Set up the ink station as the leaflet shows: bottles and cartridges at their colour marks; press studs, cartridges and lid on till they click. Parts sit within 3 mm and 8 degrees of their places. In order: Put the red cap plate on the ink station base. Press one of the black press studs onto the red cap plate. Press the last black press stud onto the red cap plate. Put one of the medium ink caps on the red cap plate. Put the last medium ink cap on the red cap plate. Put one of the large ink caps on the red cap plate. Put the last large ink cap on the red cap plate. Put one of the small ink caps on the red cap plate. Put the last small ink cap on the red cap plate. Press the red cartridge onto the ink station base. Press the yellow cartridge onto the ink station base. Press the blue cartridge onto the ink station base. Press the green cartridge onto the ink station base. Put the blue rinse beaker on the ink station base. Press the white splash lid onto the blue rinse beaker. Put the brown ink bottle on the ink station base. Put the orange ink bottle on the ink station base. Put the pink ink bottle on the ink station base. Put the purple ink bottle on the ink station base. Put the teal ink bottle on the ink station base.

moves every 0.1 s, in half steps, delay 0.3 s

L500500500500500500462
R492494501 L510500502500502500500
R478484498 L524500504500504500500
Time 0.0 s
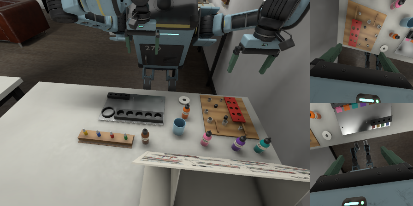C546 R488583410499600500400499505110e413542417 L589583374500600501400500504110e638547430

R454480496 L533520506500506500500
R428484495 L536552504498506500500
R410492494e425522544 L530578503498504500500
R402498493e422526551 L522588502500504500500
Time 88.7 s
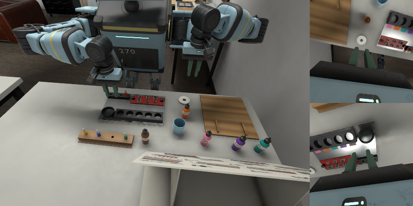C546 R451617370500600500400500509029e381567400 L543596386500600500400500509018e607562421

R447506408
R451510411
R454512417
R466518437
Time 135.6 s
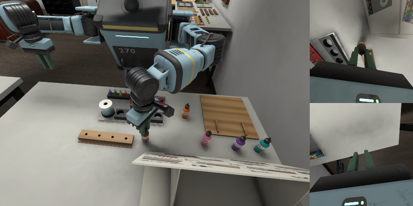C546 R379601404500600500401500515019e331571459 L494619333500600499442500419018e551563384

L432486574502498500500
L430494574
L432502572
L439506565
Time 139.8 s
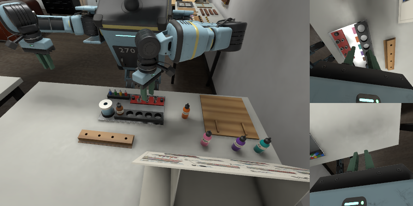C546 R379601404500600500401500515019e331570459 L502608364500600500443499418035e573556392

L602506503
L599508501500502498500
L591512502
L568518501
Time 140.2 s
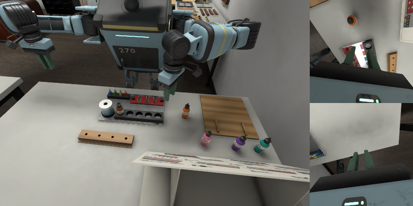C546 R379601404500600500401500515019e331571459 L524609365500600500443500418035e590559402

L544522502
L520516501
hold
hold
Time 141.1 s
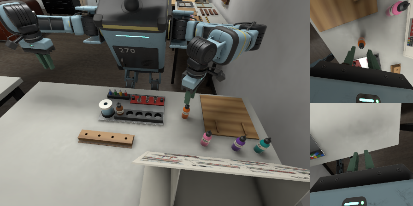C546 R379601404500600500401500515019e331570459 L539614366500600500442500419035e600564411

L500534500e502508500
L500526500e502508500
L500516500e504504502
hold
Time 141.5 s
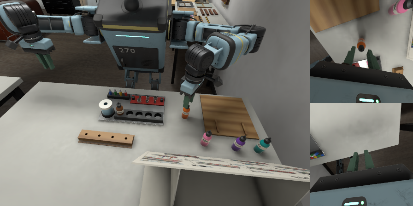C546 R379601404500600500401500515019e331571459 L539622366500600500442500419035e601566410

hold
L500500500500500500465
hold
hold
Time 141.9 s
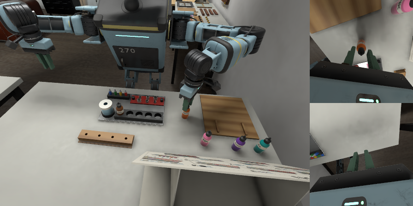C546 R379601404500600500401500515019e331570459 L539624366500600500442500419035e601567410

hold
hold
hold
L498482500
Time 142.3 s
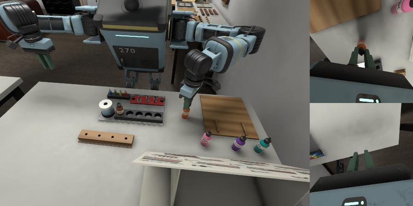C546 R379601404500600500401500515019e331570459 L539624366500600500442500419018e601567411

L492464499
L468450496
L442448495
L420456492
L409472490500498500500e434472449
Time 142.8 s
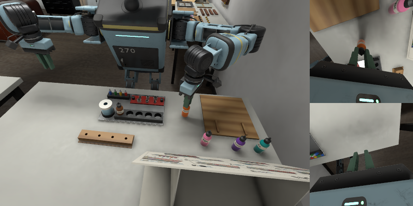C546 R379601404499600500401499515019e331570459 L537617365500600500442500419018e599564409

L401484489e424472448
L401494489
L405500490
L412508491
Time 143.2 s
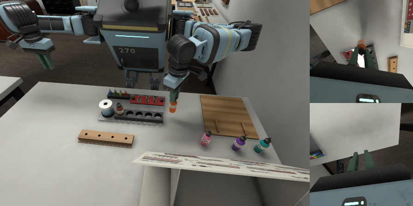C546 R379601404499600500401499515019e331571459 L518611363501600500443500418018e585559398

L432512493
L456516494
L480512497
hold
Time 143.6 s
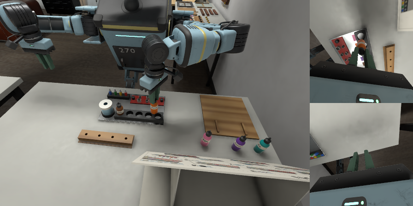C546 R379601404499600500401499515019e331570459 L498612361501600500443500418018e570558390

hold
hold
L498508500
L498518502
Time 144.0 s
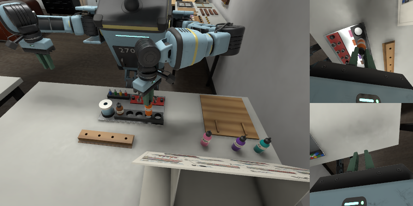C546 R379601404499600500401499515019e331570459 L497613361500600500443500418018e568559389

L500520502
L502516498
L502510498
hold
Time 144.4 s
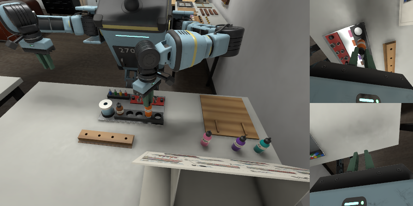C546 R379601404500600500401500515019e331571459 L497616361500600500443500418018e568560389

hold
L500508500
L500518502
L500522502
L500518500500500500511e500502500
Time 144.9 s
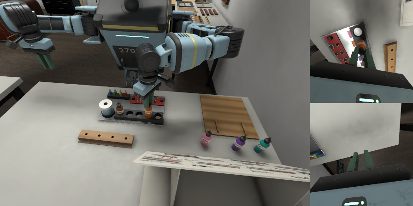C546 R379601404500600500401500515019e331570459 L497618361500600500443500418018e568561388

L500512500
hold
hold
hold
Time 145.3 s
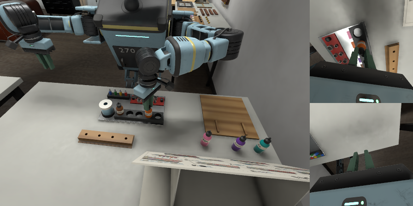C546 R379601404500600500401500515019e331570459 L497622361500600500443500418029e568562388

hold
L498488500
L500476500
L500466500
L504462499
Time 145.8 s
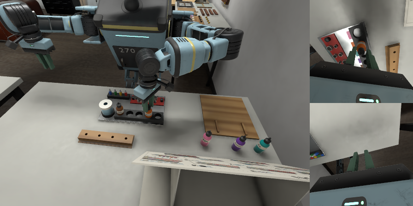C546 R379601404500600500401500515019e331570459 L497621361500600500443500418029e568562388

L522460489
L546462476500500500506
L569472463
L584484456
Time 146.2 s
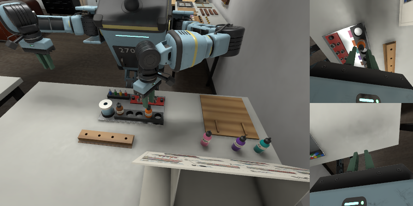C546 R379601404500600500401500515019e331570459 L500612359500600500443500418029e569559389

L591492453e547504524
L593496452e541500524
L593496450
L593498452500500500500
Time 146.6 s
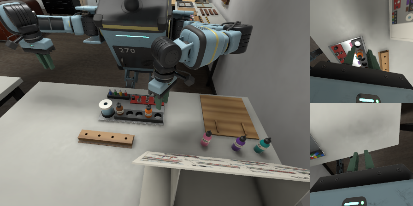C546 R379601404500600500401500515019e331571459 L518609350500600500443500418035e578559394

L593502452
L593504452
L589508453
L582514458
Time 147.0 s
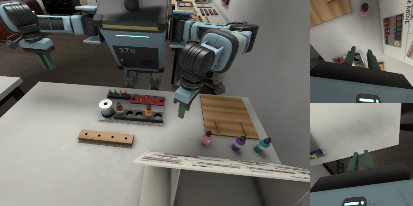C546 R379601404500600500401500515019e331570459 L538609340499600500443500418035e585561398

L563518468
L539520479
L517514490
L504506497
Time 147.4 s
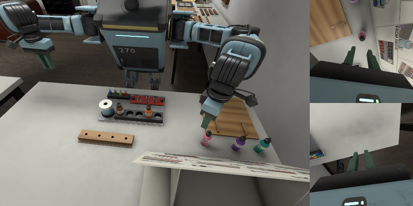C546 R379601404500600500401500515019e331570459 L553611332499600500443500418035e588563399

hold
hold
L498514502
L496528501
L498536500e504508502
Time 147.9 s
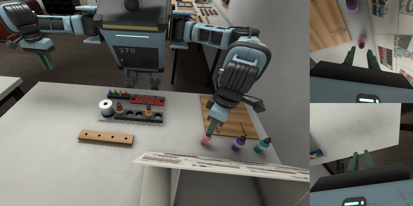C546 R379601404500600500401500515019e331570459 L555613331500600500443500418035e588564399

L500536500
L500532500
L500528500
L500516500
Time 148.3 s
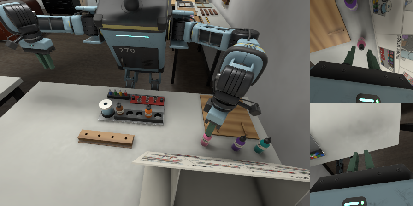C546 R379601404500600500401500515019e331570459 L554619331500600500443500418035e589566399

hold
hold
L500500500500502500465
hold
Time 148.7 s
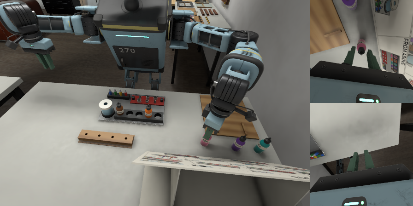C546 R379601404500600500401500515019e331570459 L554624331500600500443500418035e589568399

L500500500500500500500
hold
hold
hold
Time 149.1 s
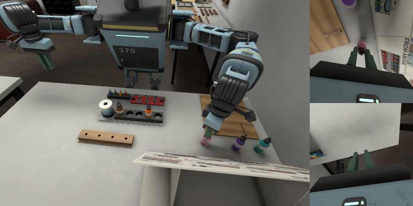C546 R379601404500600500401500515019e331570459 L554624331500600500442500419019e589568399

L498480502
L491462505
L469448518
L447448533
L430456545
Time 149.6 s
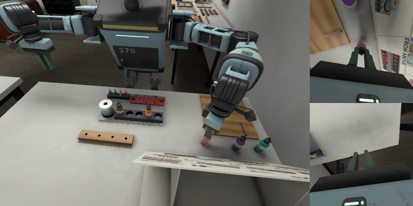C546 R379601404500600500401500515019e331570459 L554620331500600500442500418018e589566399

L419470550e488476496
L414484553
L412490553
L412494553
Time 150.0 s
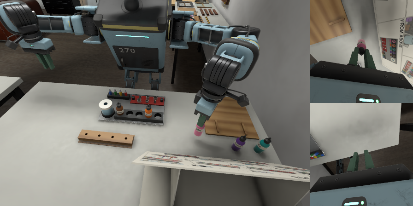C546 R379601404500600500401500515019e331571459 L542612339500600500442500418018e587562399

L412500555
L416506554500498500500
L423510549e466492481
L441516537e470494484
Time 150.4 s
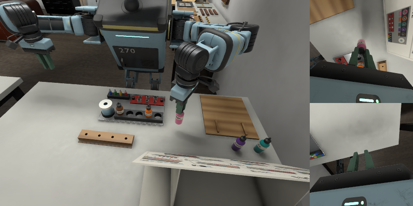C546 R379601404500600500401500515019e331571459 L523610350500600500442500418018e582560396

L463520523
L483514510502500502500
hold
hold
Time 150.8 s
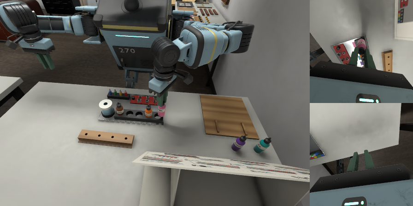C546 R379601404500600500401500515019e331570459 L508612359501600500443500418018e576559393

hold
L500510500
L500518500
L502520500
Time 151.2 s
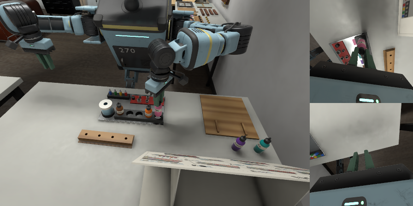C546 R379601404500600500401500515019e331570459 L507613360500600500443500418018e576559393

L502516498
L502510498
hold
hold
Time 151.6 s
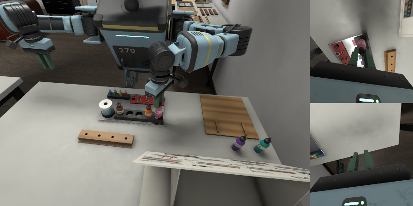C546 R379601404500600500401500515019e331570459 L507617360500600500443500418018e576561392

L500510500
L500520500
L500522502
L500518500500500500511
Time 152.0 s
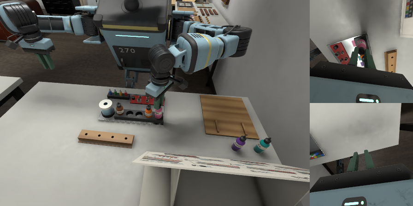C546 R379601404500600500401500515019e331570459 L507618360500600500443500418018e577562392

L500510500
L500504500
hold
hold
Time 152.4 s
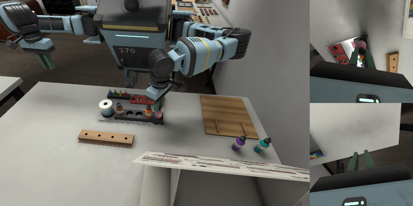C546 R379601404500600500401500515019e331570459 L507622360500600501443500418029e577564392

hold
L500488500
L500476500
L498466500
L502462498
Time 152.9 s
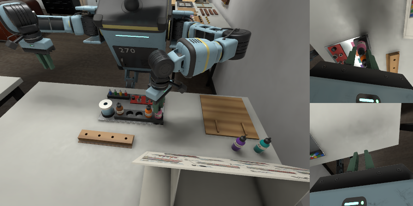C546 R379601404500600500401500515019e331570459 L507622360500600501443500418029e577563392

L521460491
L545464482500500500506e524484517
L568472471e537488525
L584480462
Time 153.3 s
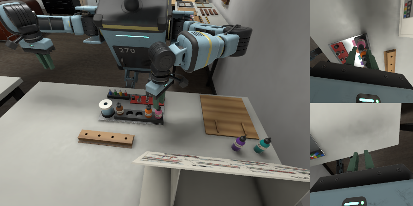C546 R379601404500600500401500515019e331570459 L510613359500600500443500418029e577560393

L592488459
L594492458
L594496458
L592498459
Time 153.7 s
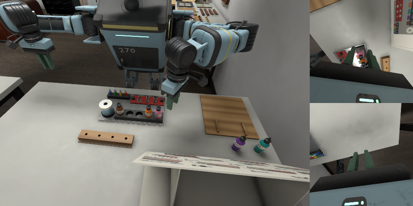C546 R379601404500600500401500515019e331570459 L526609352499600501443500418035e586560399

L592498459498500498500e524504519
L592500459e520500519
L592500459
L592502459
